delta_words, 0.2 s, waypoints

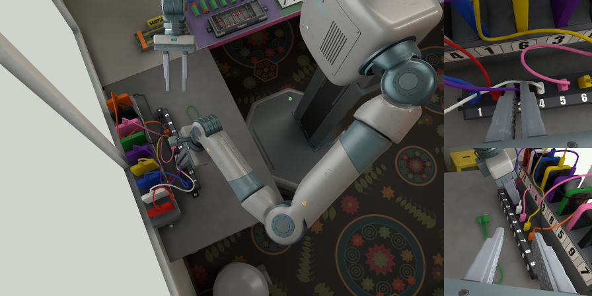R -153 1040 529, -1 57 -82, -100 0 2, 43. L -143 1161 297, -39 91 -17, -40 0 92, 8. Base. Camera 1226, 0 96 29, 100 0 0

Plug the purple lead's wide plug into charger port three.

R left 1 up 1 away 1 tipaway 0 L up 2 near 1 tipaway 0 close 8 B500501500
